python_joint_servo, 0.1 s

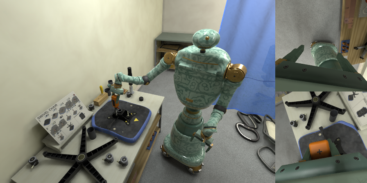R joints 25 36 17 91 76 -114 21, 513 -505 962, 47 4 -88, 7 -100 -1, 42. L joints 5 -3 0 106 55 -134 46, 365 196 778, -1 -15 -99, -8 -98 15, 110. Torso joints 368. Base. Camera 1148 309 1745, -62 -54 -57, -63 78 -5
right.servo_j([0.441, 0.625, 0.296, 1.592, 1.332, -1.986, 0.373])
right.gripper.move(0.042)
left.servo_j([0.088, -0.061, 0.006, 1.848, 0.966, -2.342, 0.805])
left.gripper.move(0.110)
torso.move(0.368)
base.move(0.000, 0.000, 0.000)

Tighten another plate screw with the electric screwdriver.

right.servo_j([0.517, 0.657, 0.294, 1.395, 1.208, -1.862, 0.314])
right.gripper.move(0.032)
